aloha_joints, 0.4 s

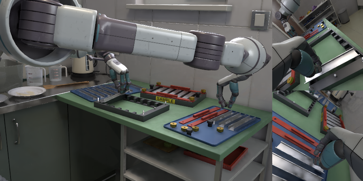R joints 107 35 -86 41 120 -79 -90, 895 -350 64, 0 -6 -100, 1 100 -6, 7, tips 21 44 153, 30 72 155, 6 72 155. L joints 94 56 -80 104 107 -48 -50, 670 132 69, 5 -15 -99, -11 98 -15, 0, tips 21 -49 153, 29 -65 155, 6 -66 154. Torso joints 434. Base. Camera -315 -945 477, 69 67 -27, 71 -71 2
[1.648, 0.971, -1.395, 1.824, 1.866, -0.842, -0.865, 0.00, 0.021, -0.049, 0.153, 0.029, -0.065, 0.155, 0.006, -0.066, 0.154, 1.861, 0.616, -1.509, 0.711, 2.099, -1.385, -1.566, 0.06, 0.021, 0.044, 0.153, 0.030, 0.072, 0.155, 0.006, 0.072, 0.155, 0.434, 0.000, 0.000, 0.000]

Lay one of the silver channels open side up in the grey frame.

[1.681, 0.947, -1.420, 1.817, 1.823, -0.889, -0.810, 0.00, 0.023, -0.065, 0.146, 0.029, -0.055, 0.150, 0.007, -0.060, 0.151, 1.850, 0.603, -1.527, 0.683, 2.118, -1.373, -1.591, 0.06, 0.021, 0.043, 0.153, 0.030, 0.072, 0.155, 0.006, 0.072, 0.155, 0.435, 0.000, 0.000, 0.000]
